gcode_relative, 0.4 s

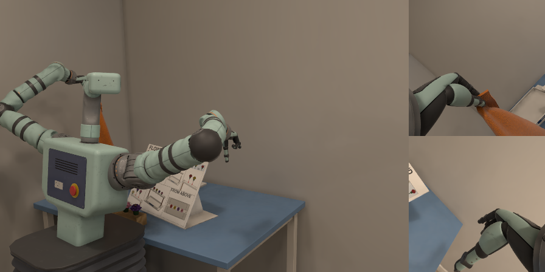R 450 -319 335, 32 0 -95, 94 11 32, 61, tips 13 -10 103, 13 88 104, 5 38 68. L 388 450 518, 46 -4 -89, -89 -3 -46, 0, tips 12 -35 106, 13 -48 107, 5 -38 52. Base. Camera -814 -1287 746, 73 64 -21, 66 -75 -2

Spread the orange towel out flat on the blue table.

T1 G91 G1 X0.0 Y0.0 Z0.0 A0.0 B0.0 C0.0 S60.0
T1 M100 (middle) 0.1 -0.6 -0.9
